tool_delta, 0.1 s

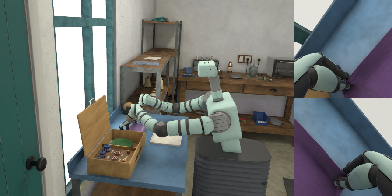R -66 739 1833, 17 99 -3, -97 17 16, 0, tips 14 37 105, 17 45 106, 2 38 105. L -124 738 1593, 15 98 -10, 97 -16 -16, 0, tips 11 -38 104, 20 -42 106, 2 -40 106. Base. Camera 758, 1 28 96, 100 -3 0

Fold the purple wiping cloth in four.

R500500500500500500517t499485499i500513499m501520502 L499499501500500500516t502516500i498486500m501483500 B500500500
